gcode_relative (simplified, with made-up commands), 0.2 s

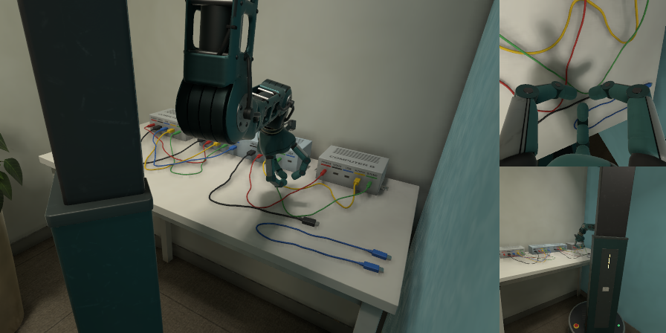R 305 164 74, 33 -19 -92, -3 -98 20, 21, tips 0 -19 137, 16 10 136, -17 10 137. Base. Camera -100 -453 454, 39 82 -43, 91 -40 5

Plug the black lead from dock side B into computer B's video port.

G91 G1 X2.0 Y-43.5 Z-9.0 A0.6 B0.9 C-9.8 S21.8
